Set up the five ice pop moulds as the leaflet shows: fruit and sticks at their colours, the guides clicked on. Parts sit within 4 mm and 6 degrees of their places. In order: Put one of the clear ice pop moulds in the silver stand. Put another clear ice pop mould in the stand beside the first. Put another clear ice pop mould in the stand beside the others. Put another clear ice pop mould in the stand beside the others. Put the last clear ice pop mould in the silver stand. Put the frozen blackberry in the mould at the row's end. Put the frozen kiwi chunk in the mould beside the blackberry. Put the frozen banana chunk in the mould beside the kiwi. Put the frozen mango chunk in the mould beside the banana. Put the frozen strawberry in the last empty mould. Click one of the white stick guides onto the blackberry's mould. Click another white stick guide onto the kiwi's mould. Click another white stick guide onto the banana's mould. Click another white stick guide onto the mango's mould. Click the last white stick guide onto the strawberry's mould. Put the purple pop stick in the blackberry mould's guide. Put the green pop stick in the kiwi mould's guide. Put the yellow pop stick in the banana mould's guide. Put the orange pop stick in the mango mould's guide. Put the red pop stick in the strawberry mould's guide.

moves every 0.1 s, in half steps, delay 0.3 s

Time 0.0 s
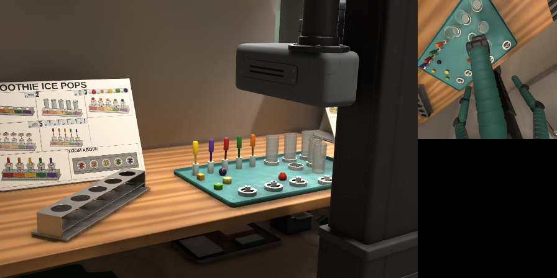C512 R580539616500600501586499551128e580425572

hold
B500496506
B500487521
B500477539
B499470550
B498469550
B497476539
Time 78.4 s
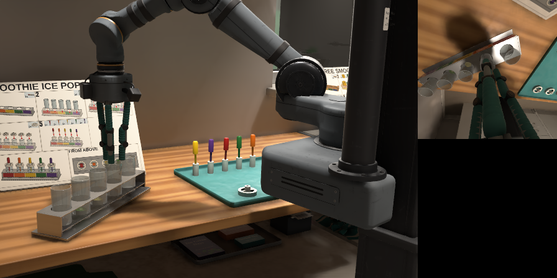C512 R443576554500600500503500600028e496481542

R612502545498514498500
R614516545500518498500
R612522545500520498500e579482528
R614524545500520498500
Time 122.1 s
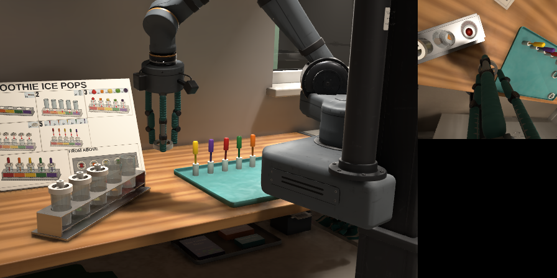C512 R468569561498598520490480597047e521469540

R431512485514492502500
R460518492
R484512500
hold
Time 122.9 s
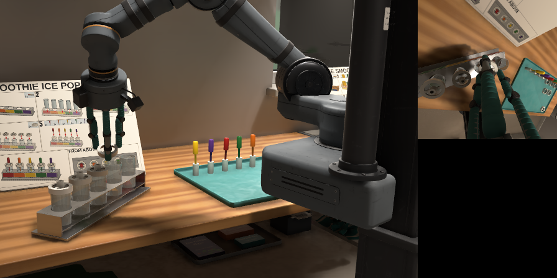C512 R439571554494591540480459589047e497480527

R520514475501510504500
R517518481e513508494
R514518496498502500500e507508503
R507516505e499506506
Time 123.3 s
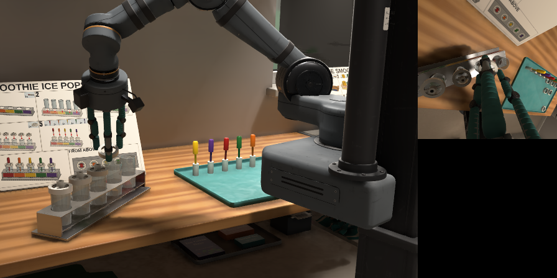C512 R440572553494591540481459589047e497480527

R499512504
R497506507
R500502510
R500502512498500500500
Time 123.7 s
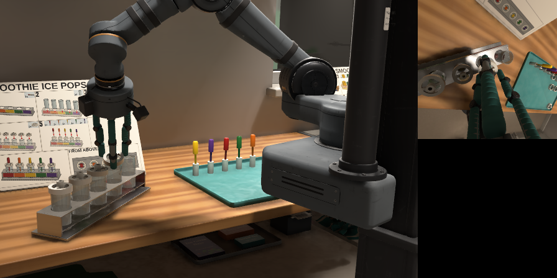C512 R443575550494591540484459590047e499481526

R499504508494500499500
R499504504484500499500
R499504504473500496500
R499502506465500495500
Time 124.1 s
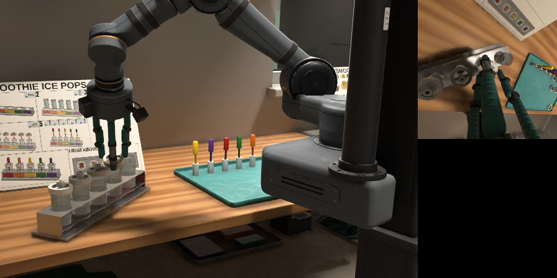C512 R442577552494592540484460590047e498482527

R499504504463500496500
R499504504463500496500
R498502502467500497500
R498502500480500499500
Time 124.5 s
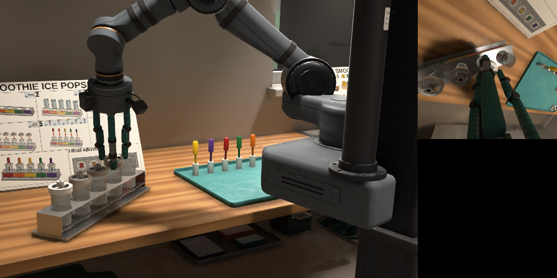C512 R442578553497596526484474595047e498482534

R500502498
hold
hold
hold
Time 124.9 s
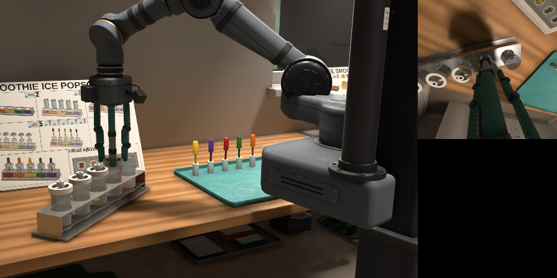C512 R442578554500600501483499599047e496484543

R500508500
R500516500
R500520500
R500522500
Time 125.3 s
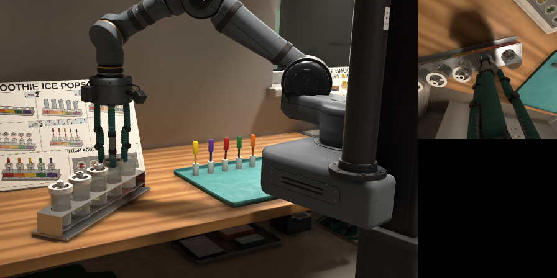C512 R442578554500600500483500599047e496484543

R500524500
hold
R500512498
R500500498498500498511
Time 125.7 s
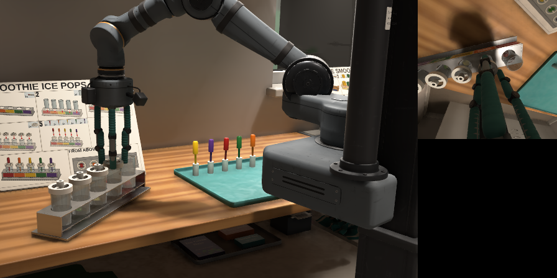C512 R442580554499600500483499599047e496485543

R500498498
hold
hold
R500496502
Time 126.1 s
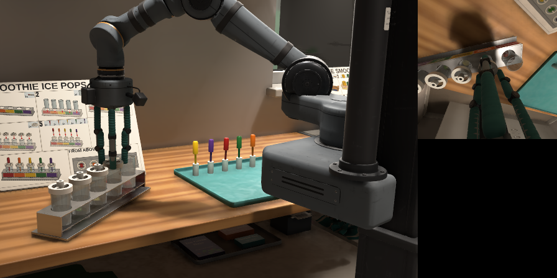C512 R442580554500600500483500599048e496485543

R502480502
R511462504500500500505
R536446513500502500500
R566442522
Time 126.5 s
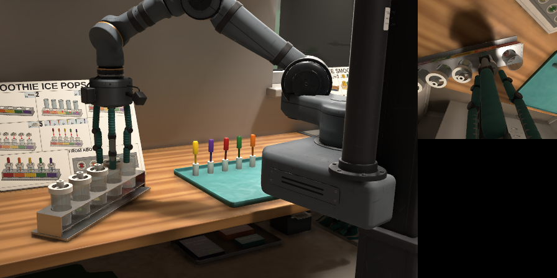C512 R442579554500600500483500599058e496485543

R594458532500506500500
R613482537500508498500
R621502538500510498500
R624514539500510498500
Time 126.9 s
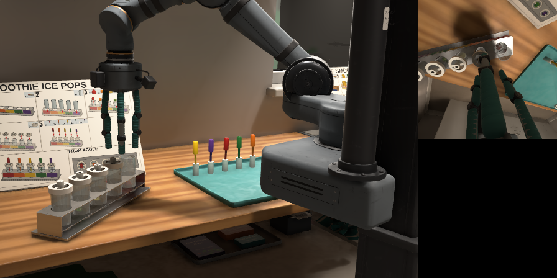C512 R447570556499600500484500599058e505477544

R624518539500512498500
R622520540500512498500
R619522538498512498500
R619522538498512498500
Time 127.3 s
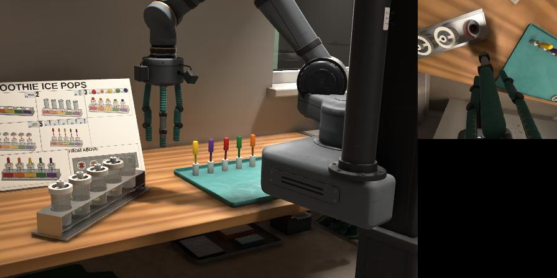C512 R475568565499600501491499600063e525468548

R619522538500512498500
R621522538500514498500e575496515
R619522538500514498500e573500515
R620522540500514498500
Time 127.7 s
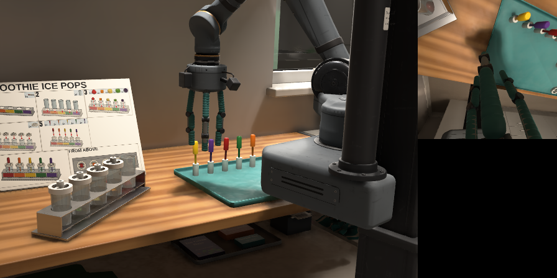C512 R501573574499600500500500600063e543464552

R620522540500514498500
R619522538500514498500
R619520538500514498500
R619520538500512500500
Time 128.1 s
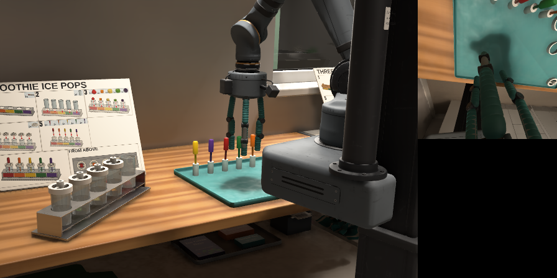C512 R524577582499600500509500600063e560463556

R620522540502512500500
R620522540502512498500
R617522538502512498500
R617522538502512498500
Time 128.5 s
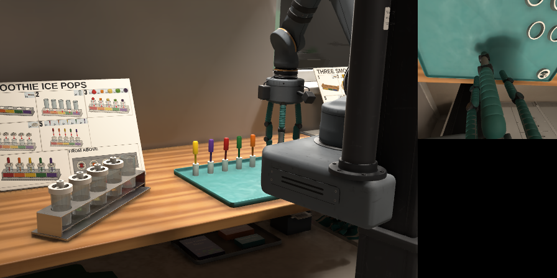C512 R554582592499600499520501598063e574464560

R620522540500512498500
R618522540500510498500
R609520538502508500500
R598518533502508500500
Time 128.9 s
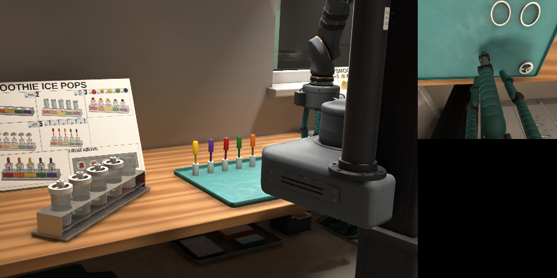C512 R580587600499600500529500596063e588467566

R572514523502506498500
R545508517
R520502511
R507500503
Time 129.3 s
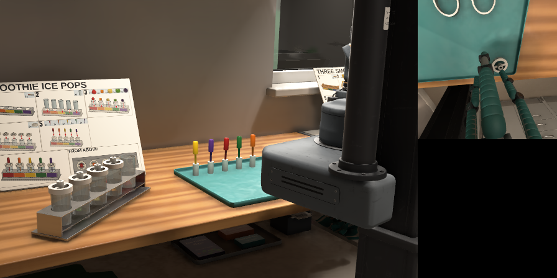C512 R601591608499600499534501594063e602473572

hold
R498500500
hold
hold
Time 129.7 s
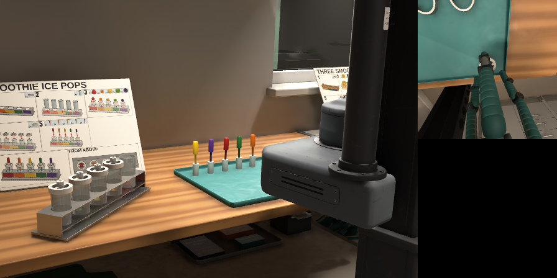C512 R610593611500600499536501593063e606474573

R504516501
R507532505500498500500
R507540505
R502536502
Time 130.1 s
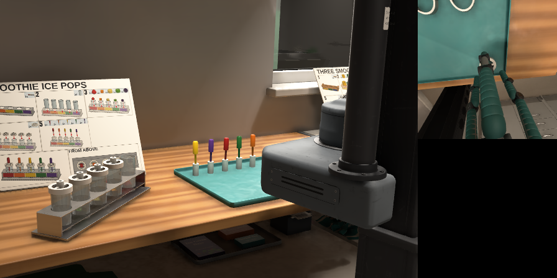C512 R610593611500600500536500593063e605474573

R501520492
R500506488502500500472
hold
R499500496500500500500
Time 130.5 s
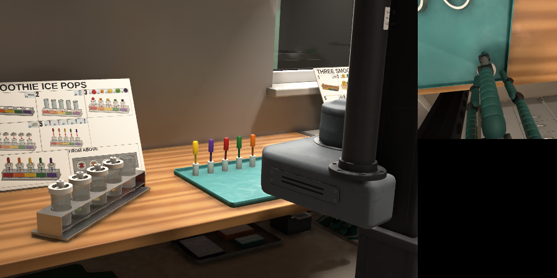C512 R611601611500600500535500594063e607479578

hold
hold
hold
hold
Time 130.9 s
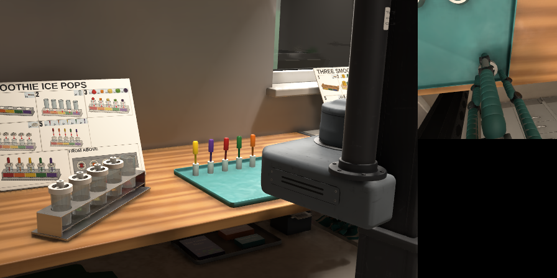C512 R611601610500600500535500594057e607479577

hold
R500496500
R500480500e501492484
R496460501
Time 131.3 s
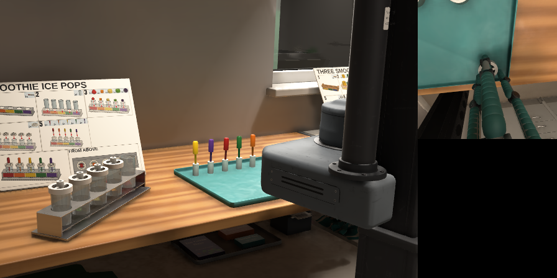C512 R611601610500600500535500594048e607479577

R488430498
R473408496
R446404490498496500500
R421416484498494500500
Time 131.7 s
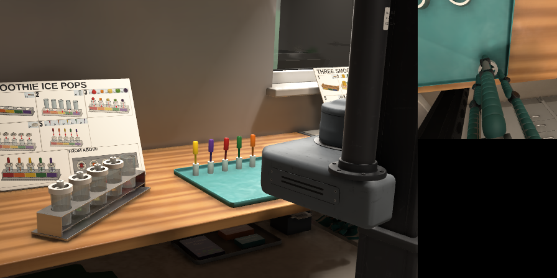C512 R611597610500600500536500593047e607477574

R396444480498492500500
R381470476496492501500
R373486475498492500500
R371494476498490500500
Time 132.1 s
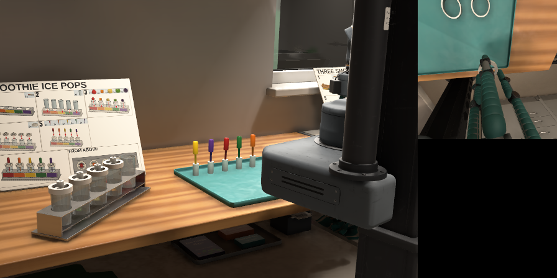C512 R600577608500600501533499594047e599465562

R373496475498488500500
R375494477498490502500
R375494477500490502500
R375496475500488502500
